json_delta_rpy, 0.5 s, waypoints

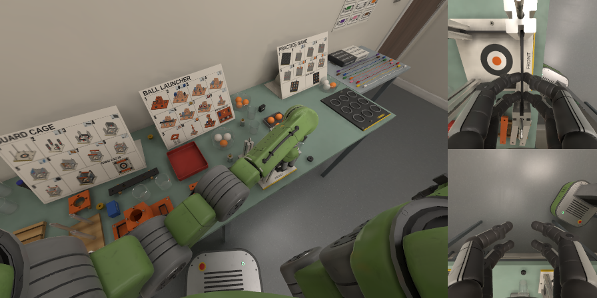R 228 -613 190, 0 0 -100, -47 88 0, 29, tips 19 -23 146, 18 23 147, -18 23 147, -18 -23 147. L 449 -250 115, 0 0 -100, -90 -43 0, 0, tips 19 6 146, 18 -8 145, -18 -7 146, -18 7 146. Base. Camera 105 -8 724, 58 -4 -81, -6 -100 0

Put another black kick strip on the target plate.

{"right": {"position": {"x": 0.0, "y": -0.1, "z": -0.1}, "thumb": {"thumb_x": -0.7, "thumb_y": -0.6, "thumb_z": 0.6}, "middle": {"middle_x": 0.0, "middle_y": 0.4, "middle_z": -0.4}, "ring": {"ring_x": 0.0, "ring_y": 0.0, "ring_z": 0.6}}, "left": {"position": {"x": -0.1, "y": 0.7, "z": -73.1}, "rotation": {"roll": -0.1, "pitch": -0.1, "yaw": 0.0}, "thumb": {"thumb_x": 0.0, "thumb_y": -21.1, "thumb_z": -12.1}, "index": {"index_x": 0.0, "index_y": 31.9, "index_z": -20.9}, "middle": {"middle_x": 0.0, "middle_y": 33.7, "middle_z": -22.8}, "ring": {"ring_x": 0.0, "ring_y": -32.1, "ring_z": -21.0}}, "base": {"forward": 0.0, "left": -0.1, "turn_left": 0.0}}
